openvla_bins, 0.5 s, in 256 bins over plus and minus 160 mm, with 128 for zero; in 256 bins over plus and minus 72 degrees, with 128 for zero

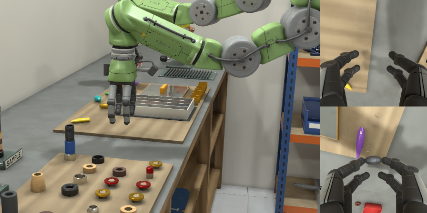R -129 -151 2030, -5 95 32, -100 -2 -9, 34, tips 18 -25 147, 18 25 147, -18 17 145, -18 -17 145. L -99 21 1398, -3 96 26, -10 26 -96, 63, tips 18 40 146, 18 -40 146, -18 -39 146, -18 39 146. Base. Camera 1262, 3 -96 -26

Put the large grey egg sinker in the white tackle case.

158 150 35 130 58 109 41 128 127 128 128 130 129 128 130 128 128 126 128 128 128 128 128 128 128 128 128 128 128 128 128 128 128 128 128 128 128 128 128 128 128
